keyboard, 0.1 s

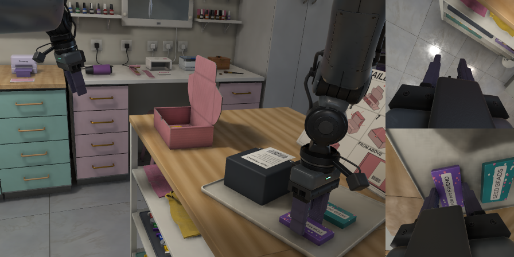R 248 392 598, 0 100 0, 79 0 61, 49. L -343 276 1089, 21 97 13, 64 -4 -77, 37. Base. Camera 1276, 2 33 94, 100 -6 0

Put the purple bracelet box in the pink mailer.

R> a1 r27 w2 e1 x2
